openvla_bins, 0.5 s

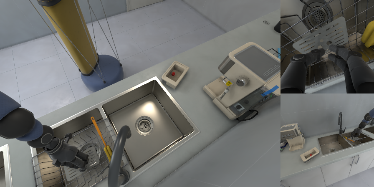R -293 346 612, 21 75 63, 98 -13 -17, 9, tips 0 -18 177, 15 14 178, -15 14 178. Camera 1485, 2 -48 -87

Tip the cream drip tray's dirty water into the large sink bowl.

128 124 121 128 128 128 12 128 130 128 128 128 128 128 128 128
